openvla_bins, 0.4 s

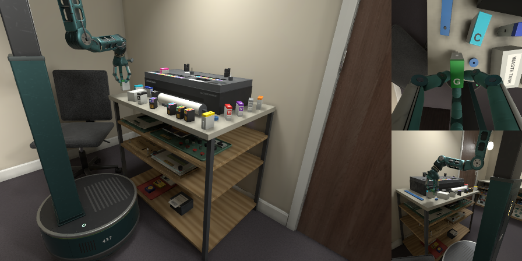R -475 -324 1338, -2 92 39, 41 36 -84, 23, tips 0 -20 152, 18 11 152, -16 9 152. Base. Camera 1107, 2 -92 -38

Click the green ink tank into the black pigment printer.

128 125 127 128 128 128 13 128 130 126 125 126 126 131 126 126 128 128 128
